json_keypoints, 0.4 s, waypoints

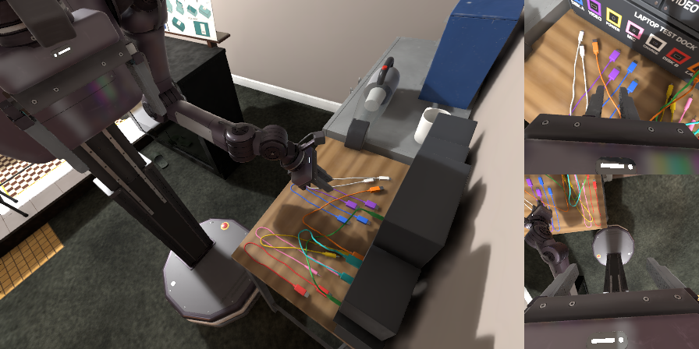R 309 -5 495, 0 0 -100, 0 -100 0, 110. L 445 318 106, 55 33 -77, 52 -85 1, 24. Base. Camera 627 -61 676, -49 41 -77, 77 61 -16
{"right": {"points": [309.5, -4.9, 614.7, 309.2, 59.9, 494.6, 309.2, -70.1, 494.8]}, "left": {"points": [379.8, 278.3, 198.1, 456.9, 299.1, 105.9, 434.1, 336.4, 105.6]}, "base": [0.0, 0.0, 0.000]}

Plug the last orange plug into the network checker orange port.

{"right": {"points": [309.0, -4.6, 614.9, 308.7, 60.2, 494.8, 308.7, -69.8, 495.0]}, "left": {"points": [466.2, 359.8, 145.8, 537.1, 396.5, 53.6, 507.0, 428.1, 53.4]}, "base": [-0.1, 0.0, 0.000]}
